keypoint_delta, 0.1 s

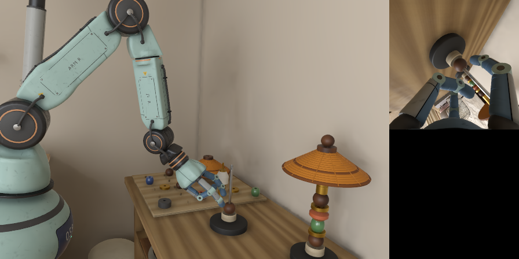R 75 373 826, 69 71 -11, 71 -70 -11, 60, tips 0 28 102, 37 21 147, -37 22 146. Base. Camera 1265, 1 19 98, 100 -3 0

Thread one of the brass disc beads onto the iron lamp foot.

R464486518497502503504496505i500500500m500500500 B500500500
